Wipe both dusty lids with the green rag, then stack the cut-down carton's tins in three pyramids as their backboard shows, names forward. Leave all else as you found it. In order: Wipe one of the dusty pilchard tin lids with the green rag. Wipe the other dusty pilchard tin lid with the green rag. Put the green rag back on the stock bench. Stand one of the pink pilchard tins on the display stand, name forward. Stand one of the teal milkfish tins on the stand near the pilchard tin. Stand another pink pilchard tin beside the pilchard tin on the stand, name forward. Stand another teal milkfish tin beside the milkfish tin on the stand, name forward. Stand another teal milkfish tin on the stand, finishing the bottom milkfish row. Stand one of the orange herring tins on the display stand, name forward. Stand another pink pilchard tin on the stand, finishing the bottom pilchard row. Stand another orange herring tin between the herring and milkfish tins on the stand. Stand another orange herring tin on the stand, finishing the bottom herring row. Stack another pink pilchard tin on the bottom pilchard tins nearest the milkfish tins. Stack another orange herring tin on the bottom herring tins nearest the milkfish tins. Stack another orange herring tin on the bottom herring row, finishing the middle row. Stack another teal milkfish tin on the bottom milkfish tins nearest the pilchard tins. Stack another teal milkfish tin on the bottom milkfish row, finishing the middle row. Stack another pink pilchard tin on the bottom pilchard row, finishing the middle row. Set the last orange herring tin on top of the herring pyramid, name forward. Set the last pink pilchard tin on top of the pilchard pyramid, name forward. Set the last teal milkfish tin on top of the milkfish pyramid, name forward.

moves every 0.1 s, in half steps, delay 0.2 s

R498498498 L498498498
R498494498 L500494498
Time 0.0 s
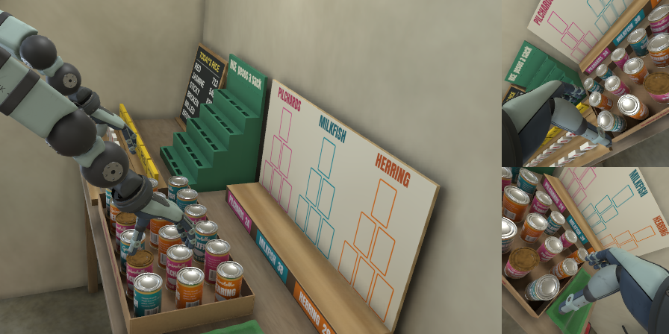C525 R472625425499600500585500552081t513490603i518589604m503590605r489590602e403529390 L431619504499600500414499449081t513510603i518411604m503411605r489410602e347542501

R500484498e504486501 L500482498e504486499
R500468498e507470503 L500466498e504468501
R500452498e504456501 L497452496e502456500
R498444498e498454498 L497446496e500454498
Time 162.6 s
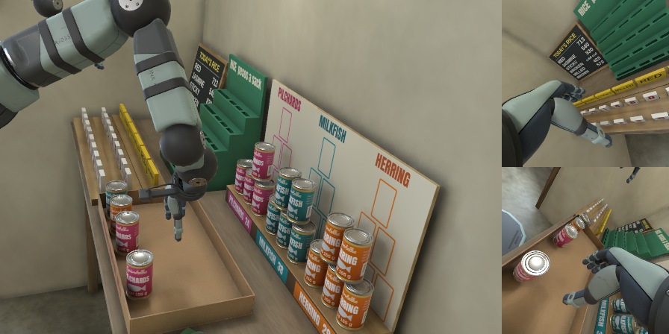C525 R473630448500600501462500593064t513501605i518577606m503578605r489578602e459528442 L391592585499600500439499421081t513510603i518411604m503411605r489410602e313515552

R467532486
R486520492
R493508497
R496502499
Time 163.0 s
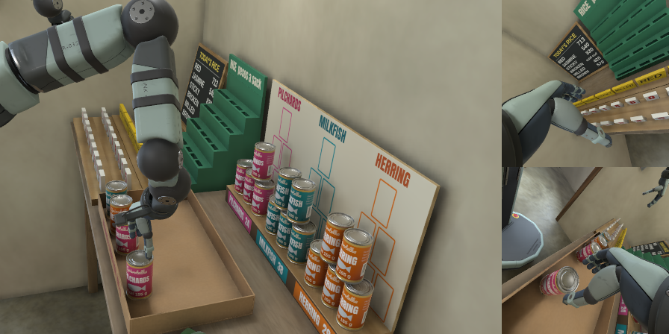C525 R461638443500600500447500585064t513501605i518577606m503578605r489578602e462534445 L391592586499600500439499421081t513510603i518411604m503411605r489410602e313515552

hold
hold
hold
R498520498t500503500i500497500m500497500r500497500
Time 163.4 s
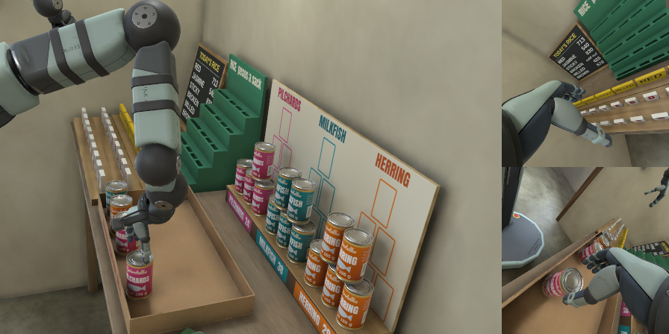C525 R460640442500600500447500585064t513501605i518577606m503578605r489578602e463535445 L391592585499600500439499421081t513510603i518411604m503411605r489410602e313515552

R497540496500498500500t500504500i500496500m500495500r500496500
R497548496t500504500i500496500m500495500r500495500
R498544498t500504500i500496500m500495500r500495500
R498528500t500504500i500496500m500495500r500495500
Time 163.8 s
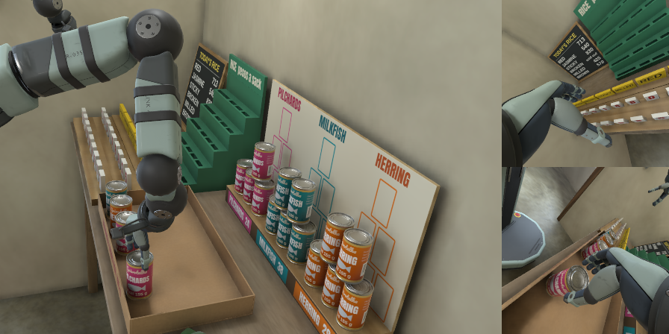C525 R460645442500600500447500585058t513503605i518574606m503574605r489575602e464539444 L391592585499600500439499421081t513510603i518411604m503411605r489410602e313515552

Rt500504500i500496500m500495500r500495500
Rt500504500i500496500m500501500r500495500
Rt500504500i500495500m500502500r500495500
Rt500499500i500495500r500495500
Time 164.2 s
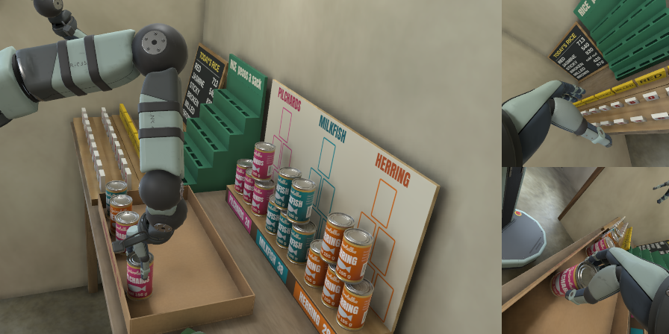C525 R460650442500600500447500585049t513507605i518570606m503570605r489569602e466544443 L391592585499600500439499421081t513510603i518411604m503411605r489410602e313515552

Rt500504500i500498500m500497500r500498500
Rt500514499i500494499m500494499
Rt501524496i499489498m500492498
R498494498t501524496i499488498m500494499
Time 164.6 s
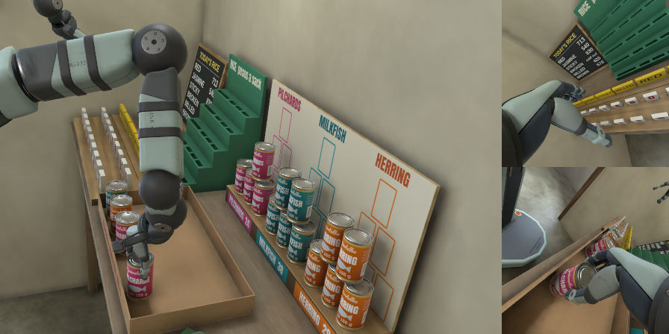C525 R460650442500600500447500585050t513507605i518568606m503571605r489564602e466544443 L391592585499600500439499421081t513510603i518411604m503411605r489410602e313515552

R498474498t502524496i499485498m500491499r500499500
R498448502502502500500r500497500
R501420514502504500500
R508406531500510500500m501491498r501496499
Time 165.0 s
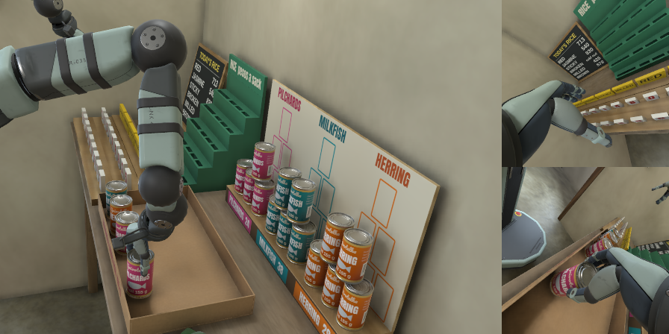C525 R460649442500600500447500585045t513510605i518568605m503569605r489564602e466542443 L391592585499600500439499421081t513510603i518411604m503411605r489410602e313515552

R522422563500518500500
R536448591500528500500
R544466603500534500500t500524495
R547470607500536500500
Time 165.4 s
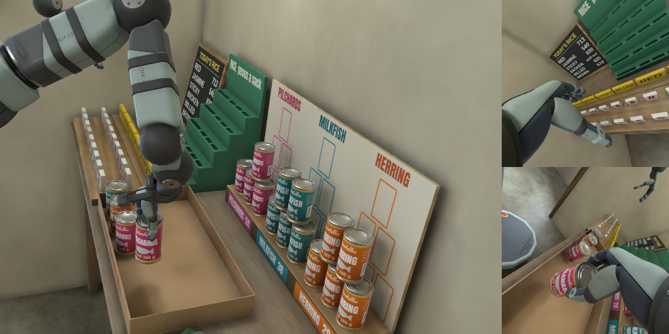C525 R463631452500600500455500589045t514510605i517567605m503568605r490562602e458528448 L391592585499600500439499421081t513510603i518411604m503411605r489410602e313515552

R545470607502538500500
R543468608502540500500
R541468606500540500500
R541468606500540500500
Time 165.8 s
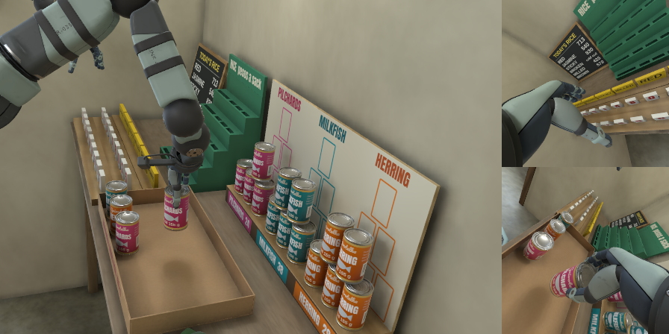C525 R473626472500600500477500597045t514510605i517567605m503568605r490562602e452522454 L391593586499600500439499421081t513510603i518411604m503411605r489410602e313515552

R543470608502540500500
R545470607502540498500
R545470605500540498500
R545468605500538500500
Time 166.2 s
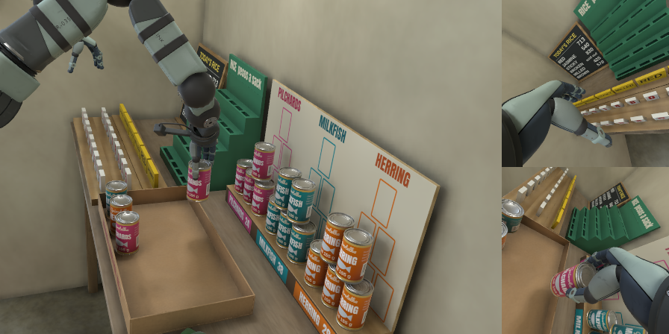C525 R483619497499600500509500600045t514510605i517567605m503568605r490562602e445519463 L391592586499600500439499421081t513510603i518411604m503411605r489410602e313515552

R545470605502536500500t499524495r500498500
R548474603502534500500
R560482588502526498500
R568492568500516498500
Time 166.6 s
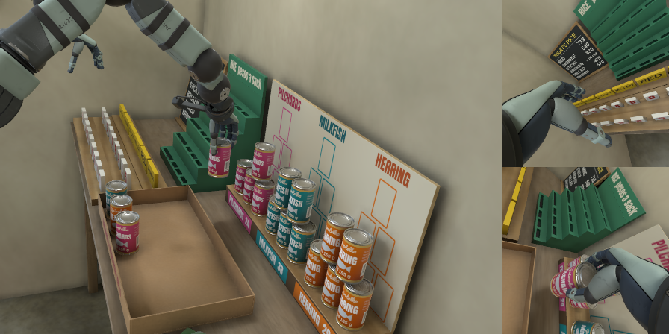C525 R493614520500600500535500594045t513510605i517567605m503568605r490563602e440520472 L391592586499600500439499421081t513510603i518411604m503411605r489410602e313515552

R561500543500508500500
R547502522
R526500507
R508498500
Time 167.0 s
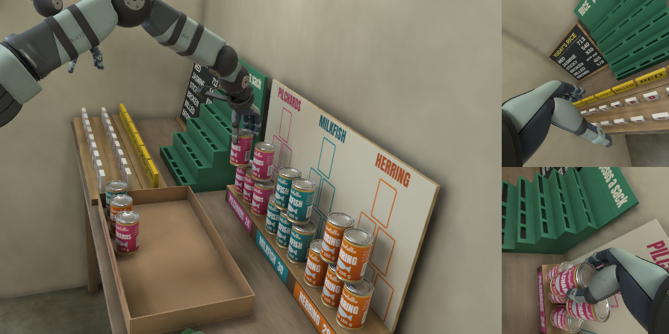C525 R506613534499600500545500589045t513510604i517567605m503568605r489563602e445530477 L391593586499600500439499421081t513510603i518411604m503411605r489410602e313515552

R498496500
hold
R498498498
hold
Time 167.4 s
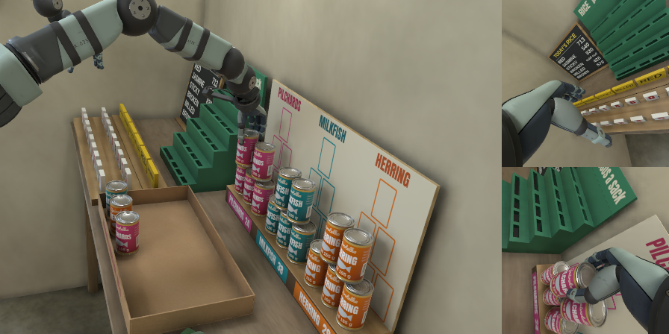C525 R509613534500600500545500589045t513510604i517567605m503568605r489563602e447533476 L391592585499600500439499421081t513510603i518411604m503411605r489410602e313515552

hold
hold
R497496496
R497498496
R497498496
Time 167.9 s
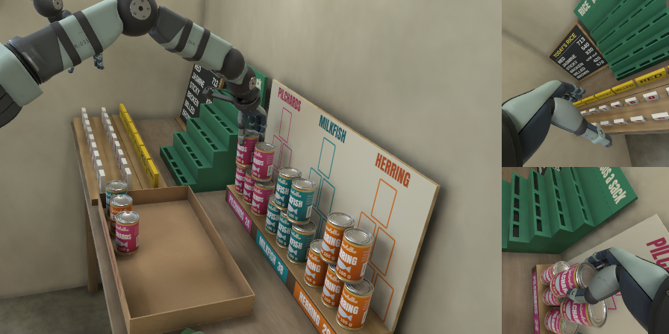C525 R509613534500600500545500589045t513510604i517567605m503568605r489563602e447533476 L391593586499600500439499421081t513510603i518411604m503411605r489410602e313515552

hold
hold
R509498504
R519502513
R521506512500500498500
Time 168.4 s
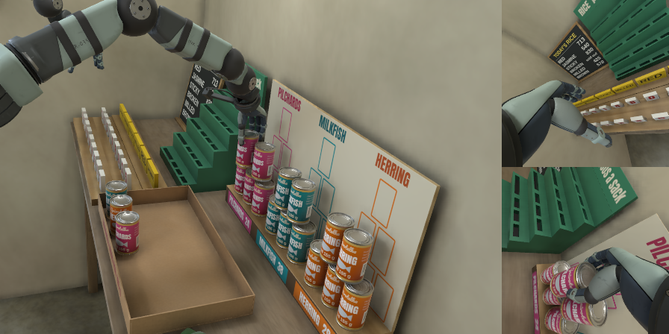C525 R509613534500600500545500589045t513510604i517567605m503568605r489563602e448533476 L391592586499600500439499421081t513510603i518411604m503411605r489410602e313515552

R516510509
R507512503
R500512500
hold
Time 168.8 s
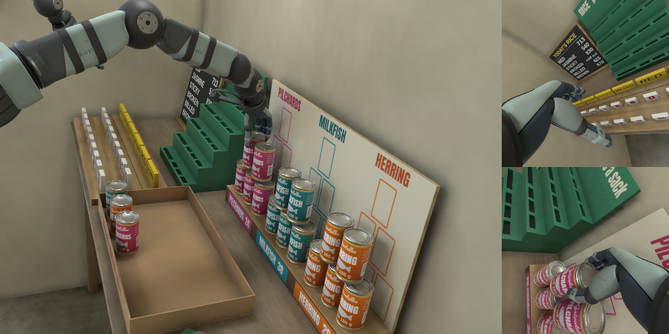C525 R514616537500600500545500589045t513510604i517567605m503568605r489563602e451539476 L391593586499600500439499421081t513510603i518411604m503411605r489410602e313515552

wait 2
R498498498
hold
R498500498
R498502498
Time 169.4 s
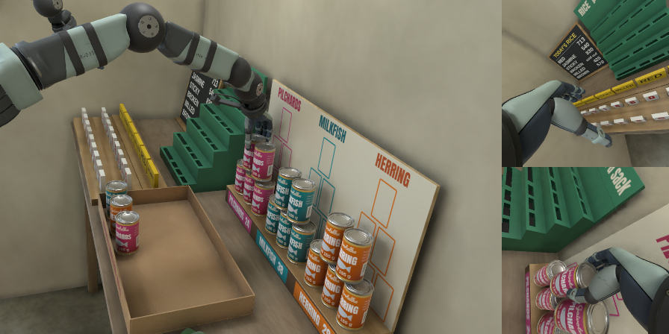C525 R514617537500600500545500589045t513510604i517567605m503568605r489563602e451541477 L391592586499600500439499421081t513510603i518411604m503411605r489410602e313515552

R498496498
hold
hold
hold
hold
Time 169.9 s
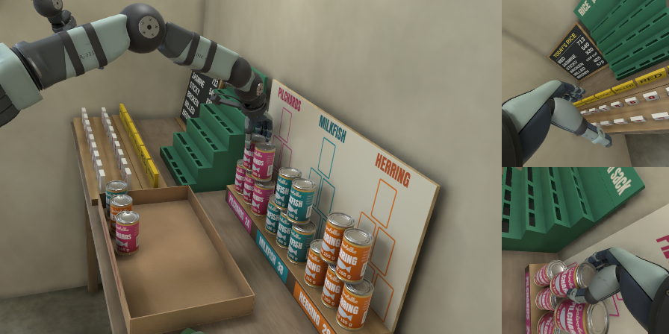C525 R514617537500600500545500589045t513510604i517567605m503568605r489563602e451541477 L391593586499600500439499421081t513510603i518411604m503411605r489410602e313515552

hold
Rt501520497i500489498m501494499
R495494497t500508500i500496500m500498500r500499500
Rt500499500i500501500m500501500r500501500
R498494498
Ri500501500m500501500r500501500
Rt500500499i500501500m500501500r500501500
